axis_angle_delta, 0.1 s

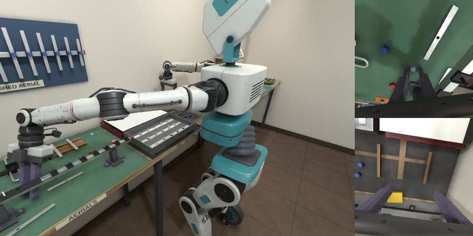R 586 -176 888, 0 -11 -99, 100 -1 0, 110. L 403 751 820, -18 32 -93, -87 -49 0, 26. Base. Camera -232 754 1306, 56 -71 -42, -78 -63 3

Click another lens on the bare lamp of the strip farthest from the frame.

right position: 0.0 0.0 0.0
left position: 0.0 0.0 -0.5; rotation: 0.00 -0.88 -0.47 0.1
base: 0.0 0.0 0.0
